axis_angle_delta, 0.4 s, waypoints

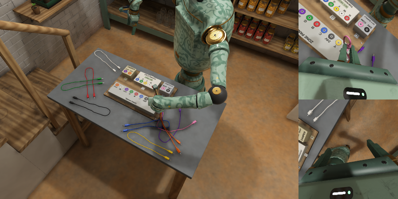R 387 -312 198, 21 -1 -98, -1 -100 1, 110. L 400 286 106, -22 -62 -75, -94 34 0, 11. Base. Camera 706 1003 1195, -19 -55 -81, -94 33 0

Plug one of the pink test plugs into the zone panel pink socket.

right position: 0.0 0.0 0.0
left position: 0.0 -0.1 -1.7; rotation: -0.77 0.28 0.58 0.4; gripper: 0.0
base: 0.0 0.0 0.0
